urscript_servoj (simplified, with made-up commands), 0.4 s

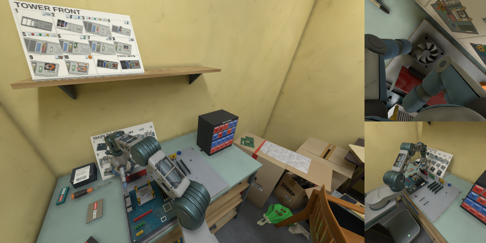R joints 13 -39 50 60 0 70 120, 678 178 64, 0 0 -100, -7 -100 0, 63, tips 0 -41 158, -24 0 98, 0 41 157, -126 0 136. Torso joints 590. Base. Camera 19 118 739, 76 -44 -48, -50 -87 0
servoj([0.2356, -0.6778, 0.8777, 1.0467, -0.0020, 1.2207, 2.0881])
rq_move(155)
set_thumb([0.000, -0.041, 0.158])
set_index([-0.024, 0.000, 0.098])
set_middle([0.000, 0.041, 0.157])
set_ring([-0.126, 0.000, 0.136])
set_torso([0.590])
set_base([0.000, 0.000, 0.0000])

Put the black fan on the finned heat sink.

servoj([0.2668, -0.7121, 0.9126, 1.0371, -0.0028, 1.1947, 2.0920])
rq_move(154)
set_index([-0.023, 0.000, 0.099])
set_ring([-0.126, 0.000, 0.137])
set_torso([0.591])
set_base([0.000, 0.000, 0.0001])
